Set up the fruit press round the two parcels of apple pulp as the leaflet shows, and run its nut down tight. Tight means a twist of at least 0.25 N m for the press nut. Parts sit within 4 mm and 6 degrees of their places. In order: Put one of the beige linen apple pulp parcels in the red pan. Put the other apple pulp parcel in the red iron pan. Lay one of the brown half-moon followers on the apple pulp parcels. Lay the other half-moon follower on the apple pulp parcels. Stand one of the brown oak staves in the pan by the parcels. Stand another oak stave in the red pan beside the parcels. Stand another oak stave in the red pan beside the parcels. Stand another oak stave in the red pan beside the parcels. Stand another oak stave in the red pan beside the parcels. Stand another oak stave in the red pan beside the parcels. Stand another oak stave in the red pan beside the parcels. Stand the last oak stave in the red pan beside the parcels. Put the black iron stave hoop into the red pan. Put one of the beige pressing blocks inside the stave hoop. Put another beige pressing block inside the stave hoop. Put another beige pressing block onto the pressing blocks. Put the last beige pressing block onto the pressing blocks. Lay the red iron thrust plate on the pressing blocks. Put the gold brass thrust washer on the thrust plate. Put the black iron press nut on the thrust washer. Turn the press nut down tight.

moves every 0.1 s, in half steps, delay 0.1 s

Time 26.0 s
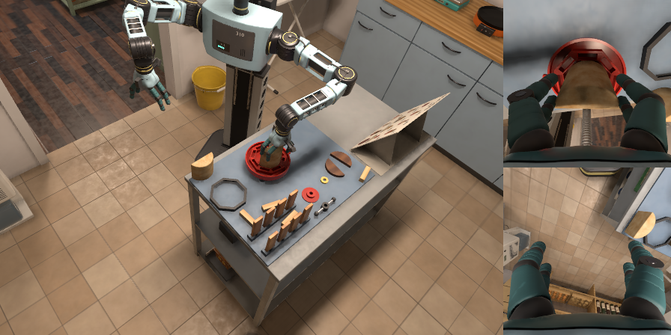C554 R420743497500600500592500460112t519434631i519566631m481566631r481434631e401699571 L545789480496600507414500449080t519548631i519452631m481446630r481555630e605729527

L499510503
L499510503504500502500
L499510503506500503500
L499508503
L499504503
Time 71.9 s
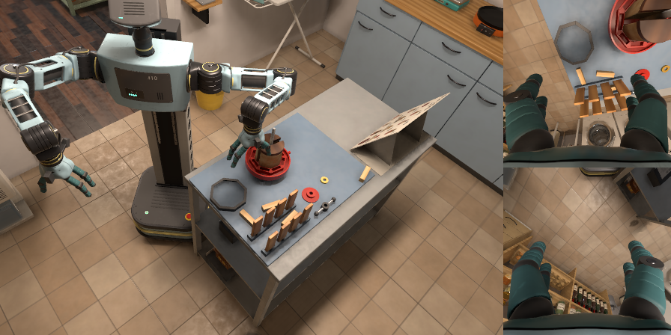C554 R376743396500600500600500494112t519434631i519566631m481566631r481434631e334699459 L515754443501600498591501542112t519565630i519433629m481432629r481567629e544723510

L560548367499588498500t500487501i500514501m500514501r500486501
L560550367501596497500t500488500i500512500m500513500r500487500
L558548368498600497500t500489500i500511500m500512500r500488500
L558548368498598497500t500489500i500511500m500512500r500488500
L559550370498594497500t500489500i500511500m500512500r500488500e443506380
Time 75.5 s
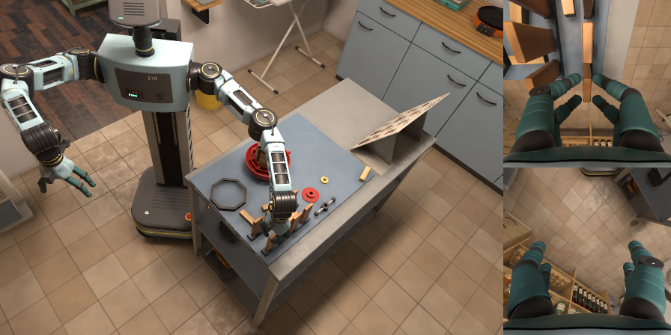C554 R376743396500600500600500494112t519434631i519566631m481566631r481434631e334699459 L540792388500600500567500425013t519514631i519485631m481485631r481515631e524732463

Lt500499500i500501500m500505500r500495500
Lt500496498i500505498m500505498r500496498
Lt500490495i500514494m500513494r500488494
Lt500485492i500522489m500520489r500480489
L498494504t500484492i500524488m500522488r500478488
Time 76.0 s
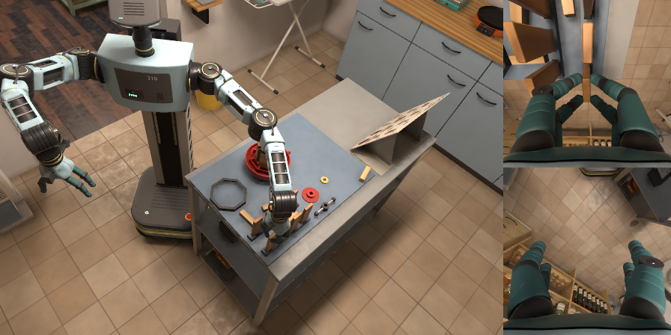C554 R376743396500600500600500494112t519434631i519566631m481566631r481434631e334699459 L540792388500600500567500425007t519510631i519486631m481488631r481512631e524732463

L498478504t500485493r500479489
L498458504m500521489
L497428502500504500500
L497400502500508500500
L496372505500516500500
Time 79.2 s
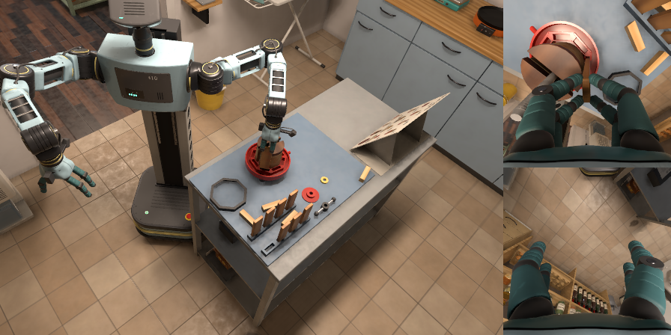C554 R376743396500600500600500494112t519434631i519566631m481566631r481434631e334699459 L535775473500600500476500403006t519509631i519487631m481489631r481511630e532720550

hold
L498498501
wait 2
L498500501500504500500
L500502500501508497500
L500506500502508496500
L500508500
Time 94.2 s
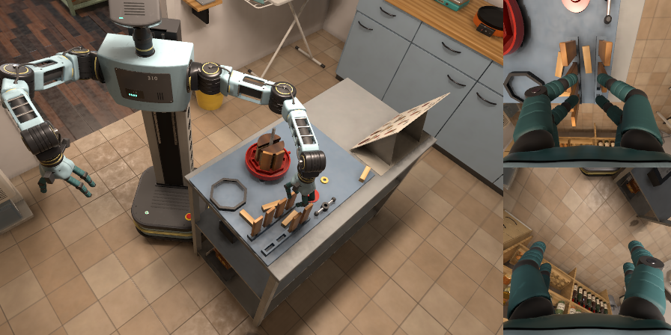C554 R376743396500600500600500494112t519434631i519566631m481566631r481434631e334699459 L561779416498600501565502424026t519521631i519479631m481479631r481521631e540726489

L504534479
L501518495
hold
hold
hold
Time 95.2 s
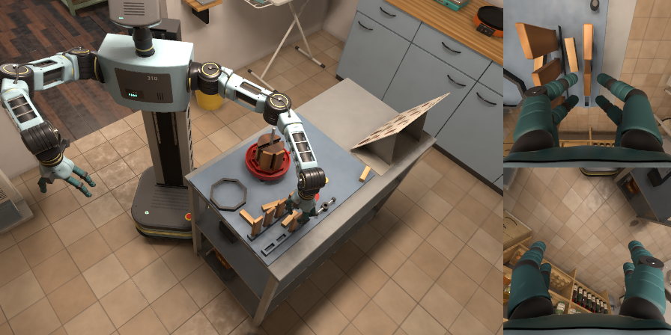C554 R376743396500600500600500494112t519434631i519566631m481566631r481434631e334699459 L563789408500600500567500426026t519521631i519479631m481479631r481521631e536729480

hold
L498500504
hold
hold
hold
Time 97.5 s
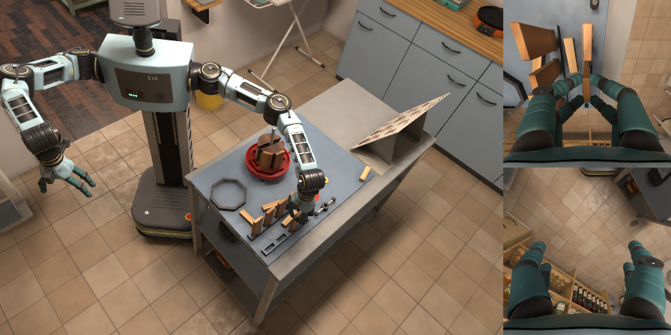C554 R376743396500600500600500494112t519434631i519566631m481566631r481434631e334699459 L563788408500600500567500425006t519510631i519487631m481489631r481511631e537729481

Re505502497 L498372504500490500500e495462491
L499354505500484500500e492454482
L501344511500480500500
L503348526500478500500
L514388565500476500500
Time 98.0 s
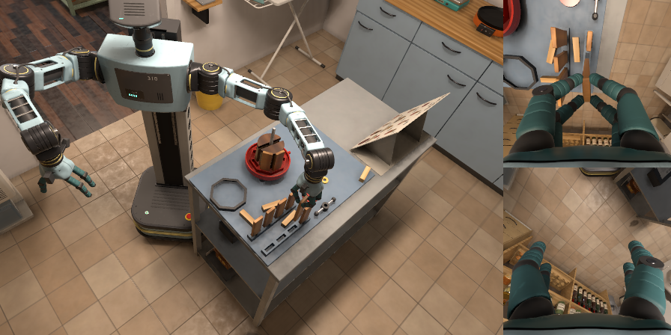C554 R376743396500600500600500494112t519434631i519566631m481566631r481434631e334699459 L563761409500600500573500432006t519510631i519487631m481489631r481511631e536721480

L524436606502474499500
L529488640503472501500
L526520654501472502500
L512536659501470502500
L496538659501470502500
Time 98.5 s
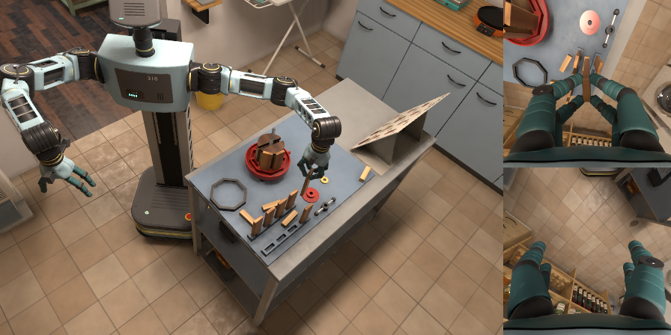C554 R377743396500600500600500494112t519434631i519566631m481566631r481434631e334699459 L568752432501600499585499447006t519510631i519487631m481489631r481511631e542722497

L477538658503472501500
L467536657502474503500e477508658
Re502500499 L461534658502476503500e459480662
L459534657502476503500e438452662
L453544644502478503500e429450642
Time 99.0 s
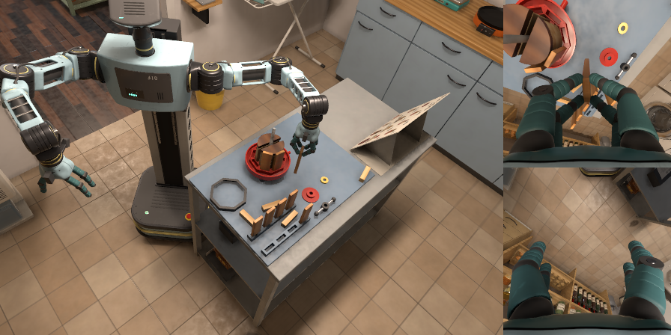C554 R376743396500600500600500494112t519434631i519566631m481566631r481434631e334699459 L564761464501600499594499465006t519510631i519487631m481489631r481511631e541726532

L450556623502482503500
L457568582501488502500
L467570547
L480550518
hold
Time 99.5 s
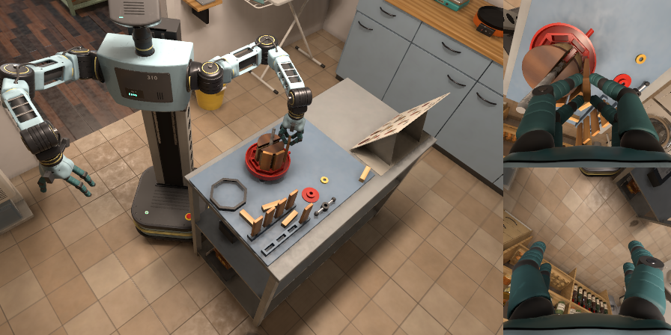C554 R376743396500600500600500494112t519434631i519566631m481566631r481434631e334699459 L556773484501600499597499474006t519510631i519487631m481489631r481511631e528720555

hold
hold
hold
hold
hold
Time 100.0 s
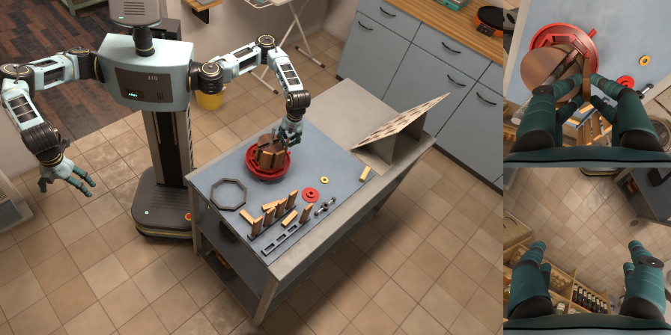C554 R376743396500600500600500494112t519434631i519566631m481566631r481434631e334699459 L556775484500600500597500475006t519510631i519487631m481489631r481511631e527720556

L498502501
L498506501
L498508501502500499500
L497510502
L498510504
L498512504
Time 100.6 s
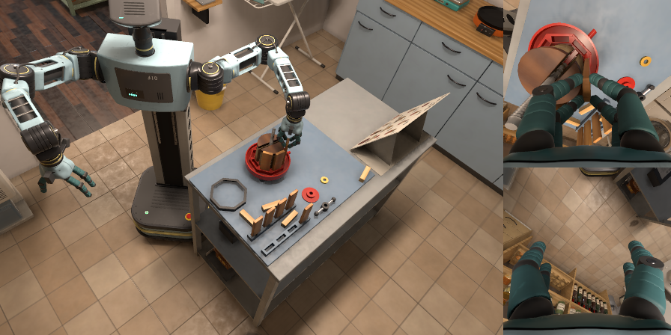C554 R376743396500600500600500494112t519434631i519566631m481566631r481434631e334699459 L555777484501600501597500475006t519510631i519487631m481489631r481511631e528720556

L499512503
L498514501
L498518501
L500516500
L499512503e499510503
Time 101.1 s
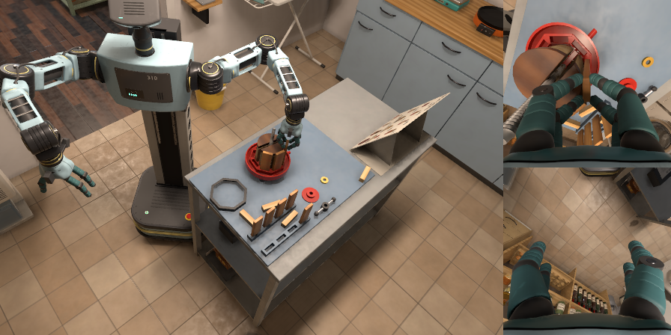C554 R376743396500600500600500494112t519434631i519566631m481566631r481434631e334699459 L556780484501600501597500474006t519510631i519488631m481489631r481511630e528720555

L498510504
L498506504
hold
hold
L498500501
hold
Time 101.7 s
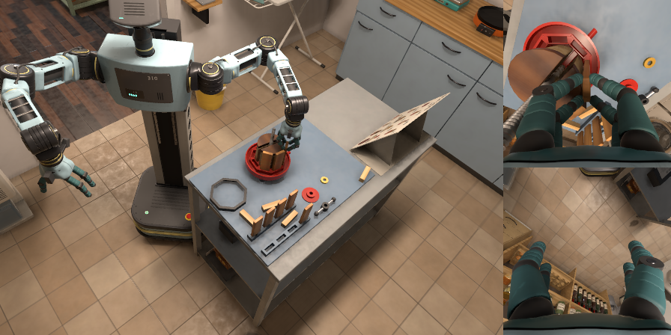C554 R376743396500600500600500494112t519434631i519566631m481566631r481434631e334699459 L556782484501600501597500474006t519510631i519488631m481489631r481511630e528722555

hold
Lt500492497i500512495m500512495r500490496
Lt500499500i500499500m500501500r500501500
Lt500502500i500498500m500498500r500502500
Lt500504500i500496500m500496500r500504500
Lt500511499i500491499m500491499r500509499
Lt500511499m500491499r500509500
Lt500507499i500496500m500494500r500505500
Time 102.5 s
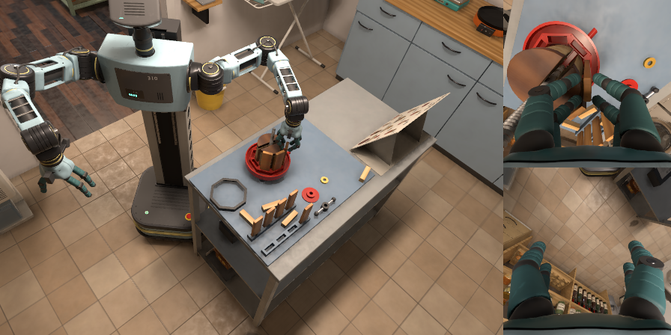C554 R376743396500600500600500494112t519434631i519566631m481566631r481434631e334699459 L556782484501600501597500475020t519518631i519481631m481482631r481517631e528722555

Lt500502500m500498500
Lt500499500
hold
L499488503
L499470503
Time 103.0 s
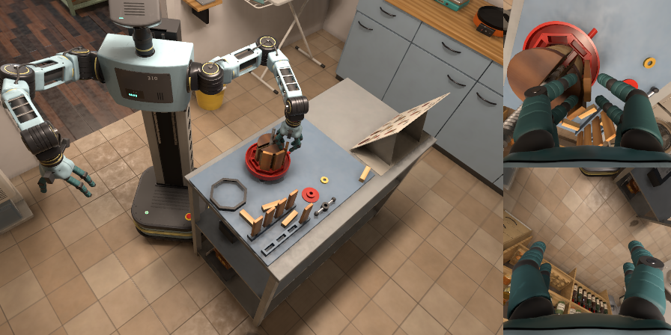C554 R376743396500600500600500494112t519434631i519566631m481566631r481434631e334699459 L556782484501600501597500475026t519521631i519479631m481478631r481521631e528722555

L507460484500504500500
L518460451500510500500
L529470414500520500500
L536482385498526501500e566508393
L537492371498532501500e562512379
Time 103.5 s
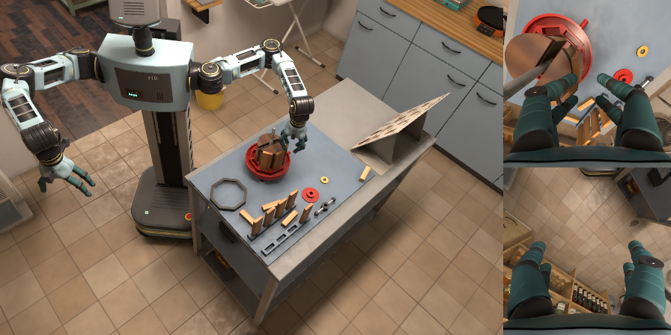C554 R376743396500600500600500494112t519434631i519566631m481566631r481434631e334699459 L559775475500600501595500468026t519521631i519479631m481478631r481521631e532720549

L536496365497536499500e553510371
L535496363499540498500e542508363
L533496364498540497500e531512360
L534496361498540497500
L536496362496538498500
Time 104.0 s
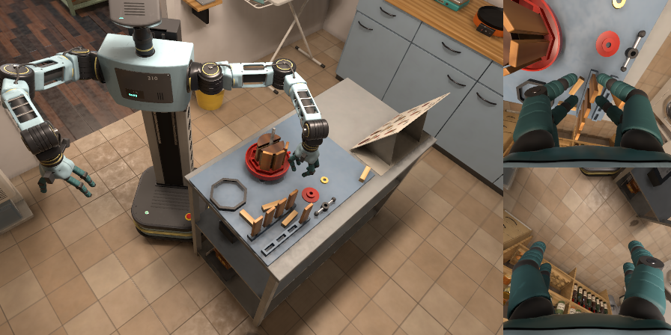C554 R376743396500600500600500494112t519434631i519566631m481566631r481434631e334699459 L567774446499600501583501444026t519521631i519479631m481478631r481521631e543722522

L535508367497536499500
L532526378498530497500
L523546404498522497500
L513556442497514495500
L507550475
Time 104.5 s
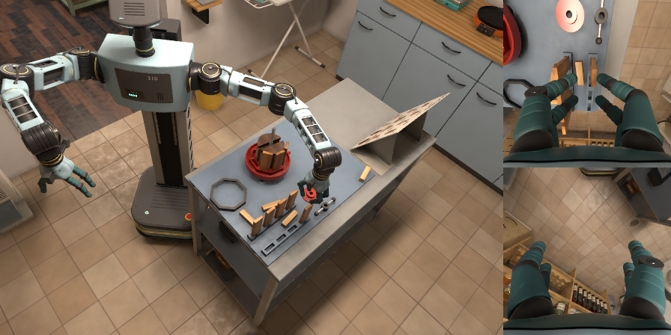C554 R376743396500600500600500494112t519434631i519566631m481566631r481434631e334699459 L573779420498600501568502427026t519521631i519479631m481479631r481521631e541726491

L502532496
hold
L499502503499500498500
hold
hold
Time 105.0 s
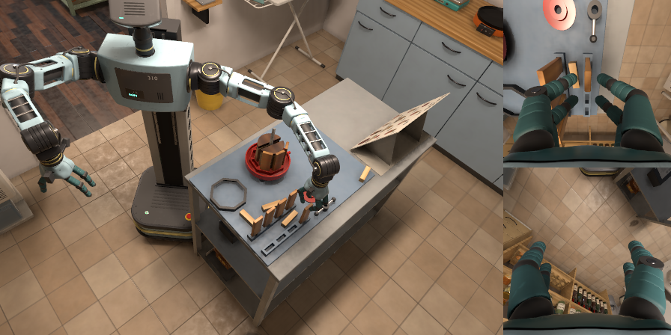C554 R376743396500600500600500494112t519434631i519566631m481566631r481434631e334699459 L574785419500600500567500426026t519521631i519479631m481479631r481521631e540728488

L498514501
L498530501
L498540501
L499536503
L499522503
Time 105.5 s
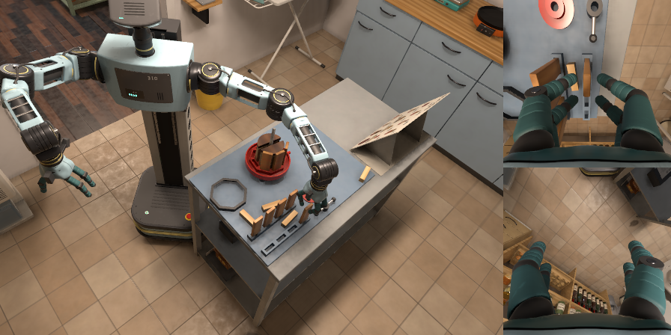C554 R376743396500600500600500494112t519434631i519566631m481566631r481434631e334699459 L574790418500600500567500426026t519521631i519479631m481479631r481521631e539729487

hold
hold
hold
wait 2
L497498502t500496500i500505500m500504500r500496500
hold
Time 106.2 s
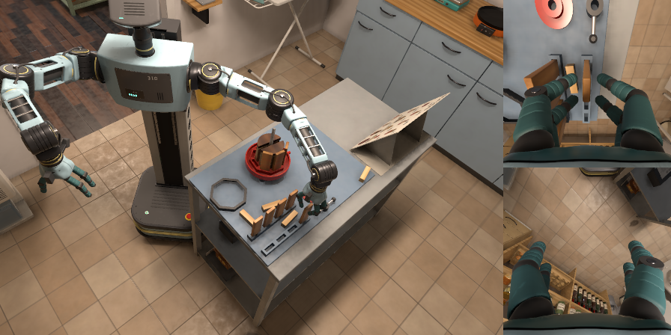C554 R376743396500600500600500494112t519434631i519566631m481566631r481434631e334699459 L575792418500600500567500426026t519521631i519479631m481479631r481521631e539730487

Lt500496500i500505500m500504500
Lt500496500i500505500m500504500r500496500
Lt500496500i500505500m500504500r500496500
Lt500496500i500505500m500504500
Lt500496500i500505500m500504500r500496500
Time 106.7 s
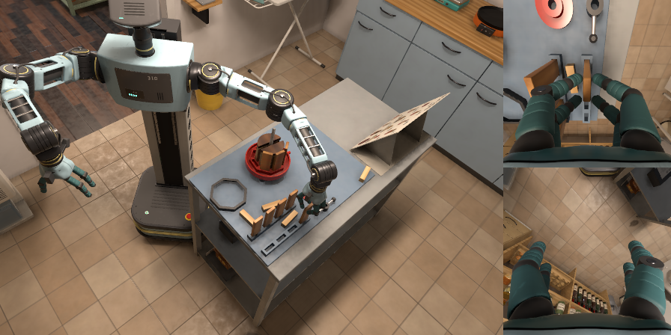C554 R376743396500600500600500494112t519434631i519566631m481566631r481434631e334699459 L574792418500600500567500426011t519514631i519487631m481485631r481515631e539730487

Lt500496500i500503500m500504500r500496500
Lt500501500i500500499m500504500
Lt500497499i500506498m500504499r500497499
Lt500491496i500515493m500512494r500489495
Lt500486493i500522489m500519490r500481490
L498484504t500485493i500523488m500521489r500479489
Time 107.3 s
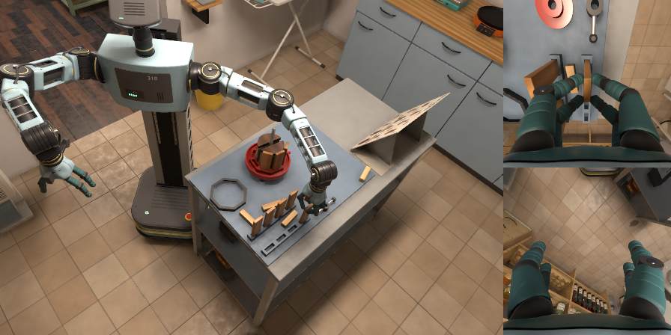C554 R376743396500600500600500494112t519434631i519566631m481566631r481434631e334699459 L574792418500600500567500426007t519512631i519489631m481488631r481512631e539730487

L498458504m500520490
L497422502
L498388501
L498362501
L498352504
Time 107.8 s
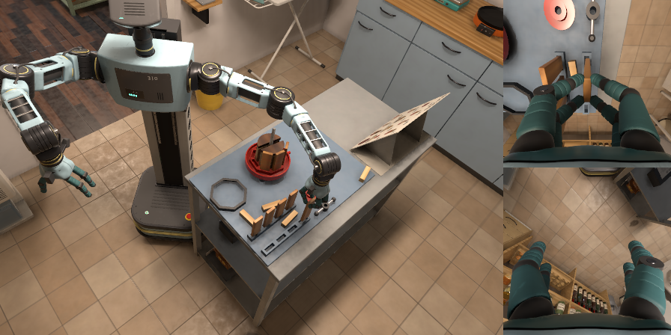C554 R376743396500600500600500494112t519434631i519566631m481566631r481434631e334699459 L574779418500600500567500426006t519511630i519489631m481489630r481511630e540727487

L498360504
L497384502
L497418502
L497456502
hold
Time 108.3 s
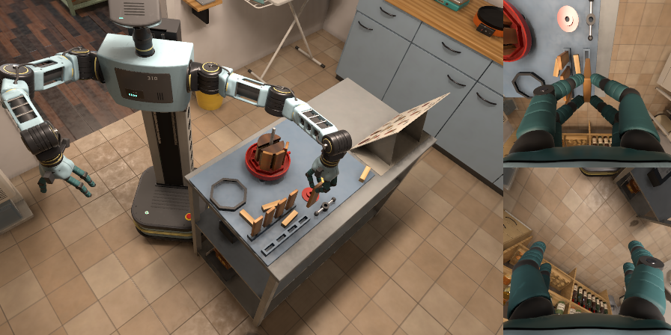C554 R376743396500600500600500494112t519434631i519566631m481566631r481434631e334699459 L574754418500600499567500426006t519511630i519489631m481489630r481511630e538721483

L498494504
hold
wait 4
L496498505
hold
hold
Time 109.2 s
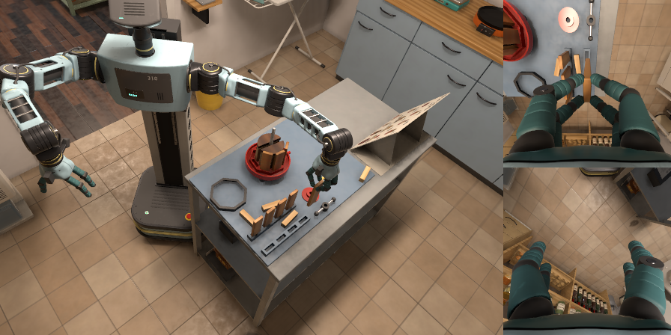C554 R376743396500600500600500494112t519434631i519566631m481566631r481434631e334699459 L574753418500600500567500426006t519511630i519489631m481489630r481511630e537720482

hold
hold
B500496505
B499486519
L495496503 B497473538
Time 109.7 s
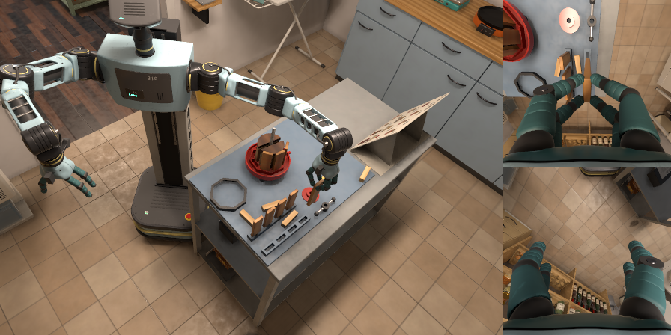C554 R377743395500600500600500495112t519434631i519566631m481566631r481434631e333699459 L575754420500600500568500426006t519511630i519489631m481489630r481511630e537720483

B497463550
B497461552
B498467544
B498480527
hold
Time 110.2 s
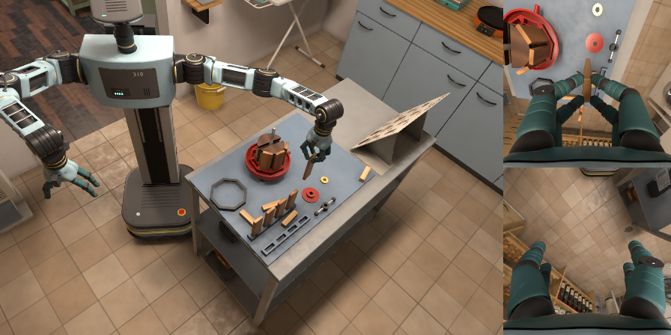C554 R380743393500600500599500511112t519434631i519566631m481566631r481434631e329699448 L572752449501600500579499438006t519511630i519489631m481489630r481511630e527720504

hold
hold
hold
hold
hold
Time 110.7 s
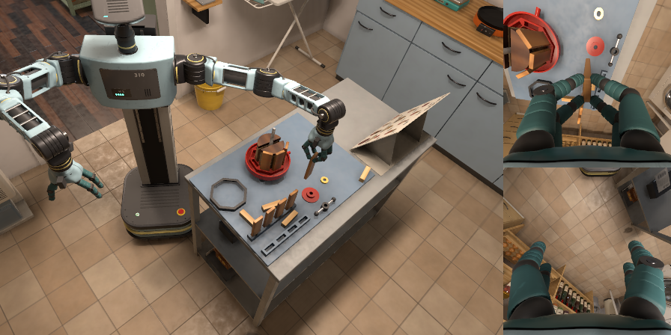C554 R383743392500600500599500512112t519434631i519566631m481566631r481434631e329699447 L574754450500600500579500439006t519511630i519489631m481489630r481511630e526720506

hold
hold
hold
hold
hold
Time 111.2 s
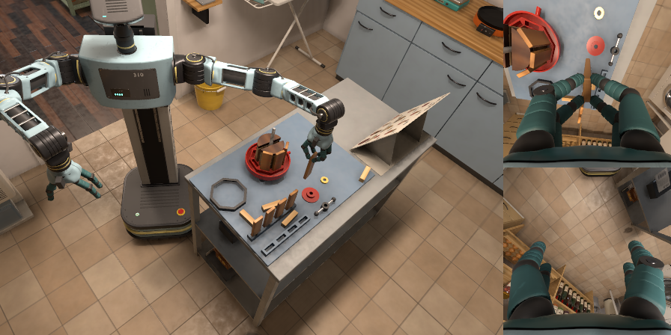C554 R383743392500600500599500512112t519434631i519566631m481566631r481434631e329699447 L573753449500600500579500439006t519511630i519489631m481489630r481511630e526720506

hold
L497482502t500487495
L499468505
L501462518500494500500
L502470540500486500500
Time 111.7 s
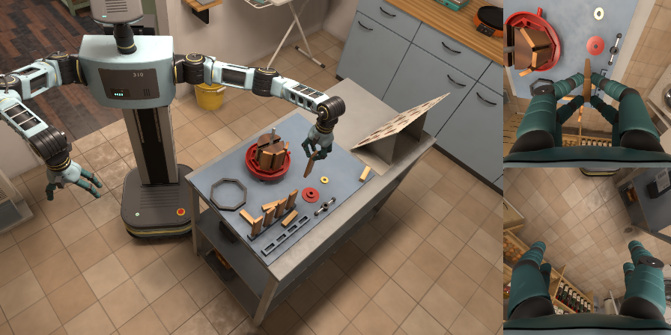C554 R382743392500600500599500512112t519434631i519566631m481566631r481434631e329699447 L573750450500600500579500439006t519511630i519489631m481489630r481511630e525720505

L504494576500468500500
L503516611500450500500
L490530632500432500500
L472530640500420500500
L451526636501412502500
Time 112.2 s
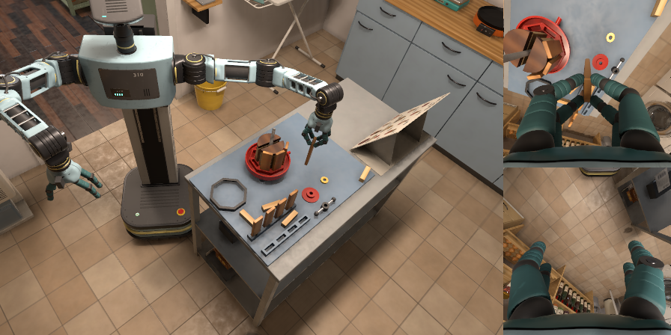C554 R382743392500600500599500512112t519434631i519566631m481566631r481434631e329699447 L574752468501600500594499466006t519511631i519489631m481489630r481511630e528722521

L437526632499408503500
L429532626499410503500e452496645
L425544614500414504500e438476637
L427568581500424504500e444472603
L434588545500436504500e459476565
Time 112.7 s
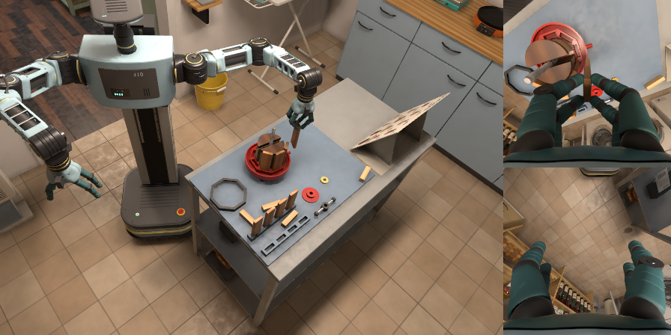C554 R382743392500600500599500512112t519434631i519566631m481566631r481434631e329699447 L562759494502600500596498529006t519511631i519489631m481489630r481511630e521722554

L450590513500458504500
L468578500
L483548498499492503500
hold
L495504503
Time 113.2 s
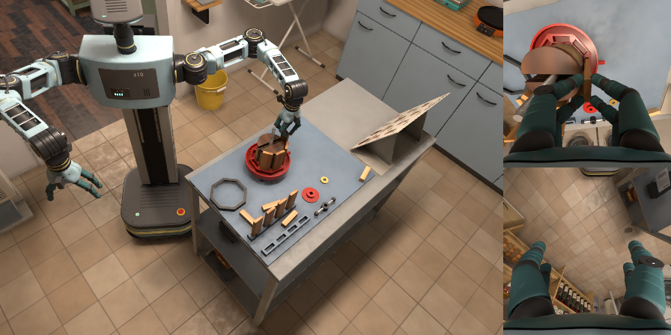C554 R382743392500600500599500512112t519434631i519566631m481566631r481434631e330699447 L554775497500600500586500551006t519511631i519489631m481489630r481511630e515719563

hold
hold
hold
hold
L498498501
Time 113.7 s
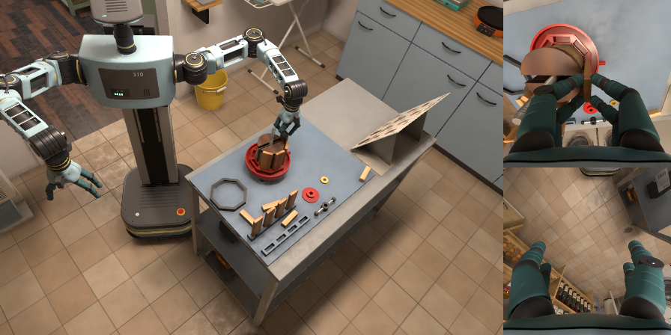C554 R382743392500600500599500512112t519434631i519566631m481566631r481434631e329699447 L554775497500600500586500551006t519511631i519489631m481489630r481511630e515719563

L498498501
L500498500
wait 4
L497500502
L498502504500502500500
L498506504
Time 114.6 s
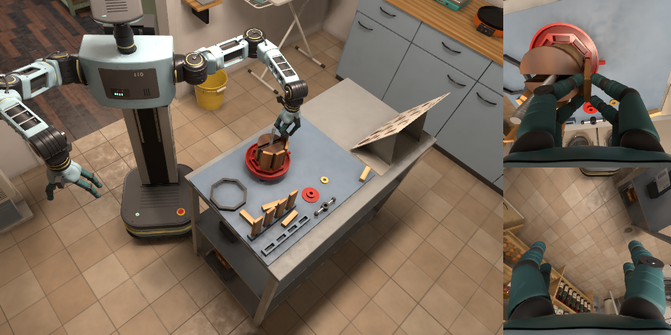C554 R382743392500600500599500512112t519434631i519566631m481566631r481434631e329699447 L554775497500600500586500551006t519511631i519489631m481489630r481511630e515719563

L498508504
L497510502
L497512502
L498512501
L498512501
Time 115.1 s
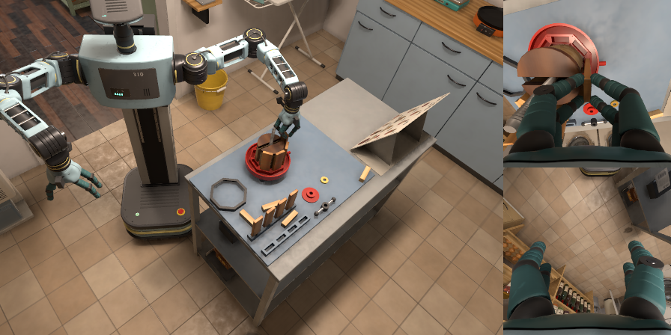C554 R382743392500600500599500512112t519434631i519566631m481566631r481434631e329699447 L554778497500600500586500550006t519511631i519489631m481489630r481511630e515719563

L498512501
L497512502
L497512502
L497512502
L498508501
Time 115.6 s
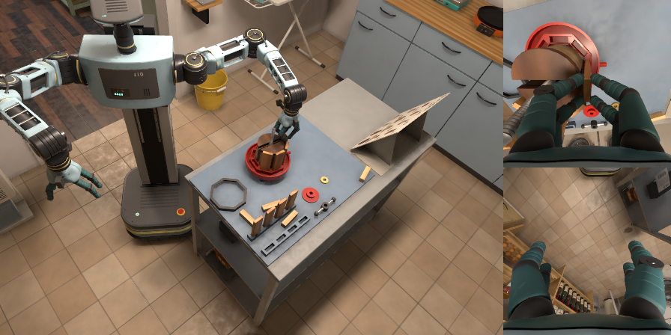C554 R382743392500600500599500512112t519434631i519566631m481566631r481434631e329699447 L554781497500600500586500550006t519511631i519489631m481489630r481511630e515719563

Lt499487494i500522489m500520489
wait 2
Lt500490496i500517493m500515493r500484493
Lt500497499i500506498m500505498r500494498
Lt500501500i500499500m500499500r500501500
Lt500503500i500497500m500497500r500503500
